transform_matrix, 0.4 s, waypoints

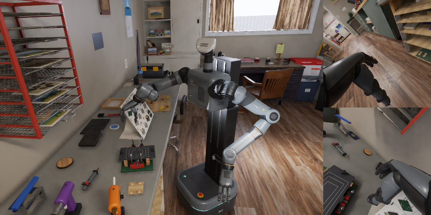R 608 -57 978, 2 0 -100, 91 -42 2, 64, tips 17 6 124, 27 88 125, 6 86 125, -16 85 121. L 240 435 634, 0 0 -100, -71 -70 0, 96, tips 17 13 122, 29 -106 123, 6 -107 125, -18 -107 121. Base. Camera 902 1078 1568, -38 -83 -41, -90 43 -4
right matrix: 0.421 0.907 0.015 0.608 0.907 -0.421 -0.004 -0.057 0.003 0.016 -1.000 0.978; gripper: 0.064; thumb: 0.017 0.006 0.124; index: 0.027 0.088 0.125; middle: 0.006 0.086 0.125; ring: -0.016 0.085 0.121
left matrix: 0.703 -0.711 -0.002 0.240 -0.711 -0.703 -0.005 0.435 0.002 0.005 -1.000 0.634; gripper: 0.096; thumb: 0.017 0.013 0.122; index: 0.029 -0.106 0.123; middle: 0.006 -0.107 0.125; ring: -0.018 -0.107 0.121
base: 0.000 0.000 0.000

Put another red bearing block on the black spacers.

right matrix: 0.413 0.910 0.027 0.633 0.911 -0.412 -0.013 -0.149 -0.001 0.030 -1.000 1.050; gripper: 0.038; thumb: 0.017 0.020 0.124; index: 0.026 0.075 0.125; middle: 0.006 0.074 0.125; ring: -0.015 0.074 0.121
left matrix: 0.703 -0.711 -0.002 0.240 -0.711 -0.703 -0.004 0.435 0.002 0.004 -1.000 0.634
